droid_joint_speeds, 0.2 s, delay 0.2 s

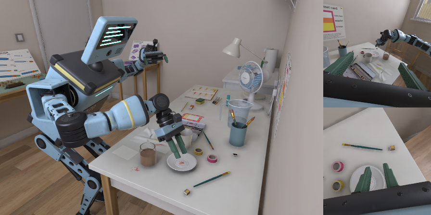R joints 128 42 -85 92 -121 87 74, 681 -284 101, 50 -24 -83, -42 -91 1, 30. L joints 48 82 25 133 -51 45 -19, 418 236 342, 48 -86 -19, -88 -48 -6, 110. Torso joints 241. Base. Camera 809 -936 573, -27 88 -39, 96 29 -1

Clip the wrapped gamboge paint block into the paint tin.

[-0.19, 0.07, -0.02, -0.26, -0.09, -0.27, -0.10, 0.73, 0.00, -0.01, 0.01, 0.00, 0.00, 0.01, 0.00, 0.00, -0.001, 0.000, 0.000, 0.00]
